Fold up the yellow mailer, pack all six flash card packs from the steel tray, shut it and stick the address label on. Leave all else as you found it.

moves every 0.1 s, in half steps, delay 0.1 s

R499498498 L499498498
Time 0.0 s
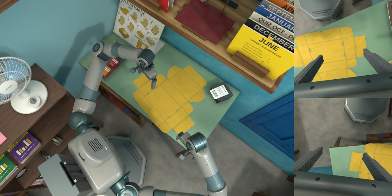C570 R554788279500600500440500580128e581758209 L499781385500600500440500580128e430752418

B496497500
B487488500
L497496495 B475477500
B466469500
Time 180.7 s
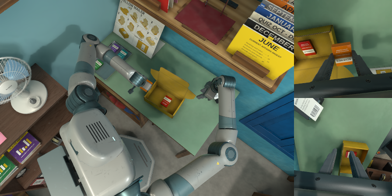C570 R582783360479597515442500418040e581723266 L501813389520594528419500558054e416735418

L608516453
L581524463
L548520479
L523512488
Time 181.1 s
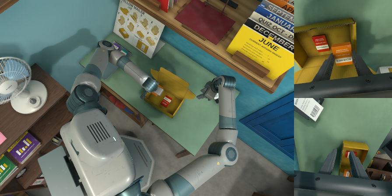C570 R582783360479597515442500418040e581723266 L518816382519594528418499558054e436745415

hold
hold
hold
hold
L501532497
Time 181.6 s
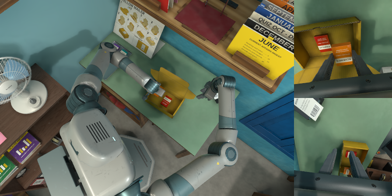C570 R582782360479597515442500418040e581723266 L519818381520594528418500558054e439747413

L501568497
L498598497e500538477
L498606497e500538477
L499594498
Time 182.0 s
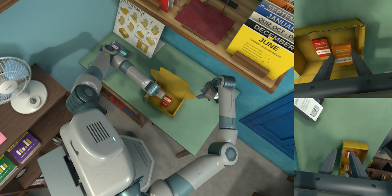C570 R582782360479597515442500418040e581723266 L520828381519594528418500558054e439750411

L498576497
L499548498
L498526497500500500514
L499510498
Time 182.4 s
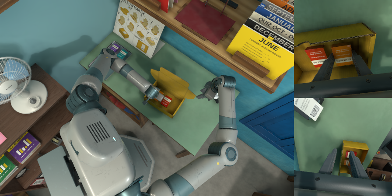C570 R582783360479597515442500418040e581723266 L520840381520594528418500558059e438755408

hold
hold
L499490498
L499450498
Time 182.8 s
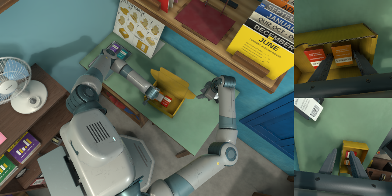C570 R582783360479597515442500418040e581723266 L520841381519594528418500558068e438755408

L499404498
L499366498e508448531
L493356500e505440535
L456386513e469438536
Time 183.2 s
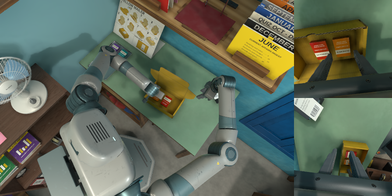C570 R582782360479597515442500418040e581723266 L520827381520594528418500558068e438751411

L415426530e424436536
L384458545501502502500
L371474555
L372482564500504500500
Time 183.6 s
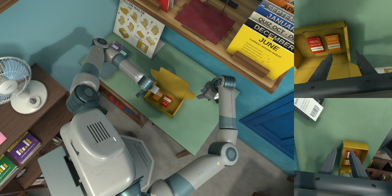C570 R582783360479597515442500418040e581723266 L508815386520594528419500558068e429741416

L379484571
L389488579
L397490588500502500500
L405492600
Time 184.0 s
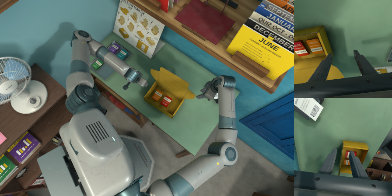C570 R582782360479597515442500418040e581723266 L489813398521594527420500559068e407728419

L414494611501502502500
L422496620500504500500
L428498626
L431498631
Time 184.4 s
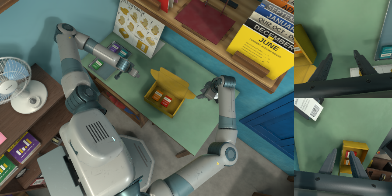C570 R582782360479597515442500418040e581723266 L476813416520594527421500561068e390713418

L434500631500502500500
L434500631
L435500633503502501500
L435504633503502501500
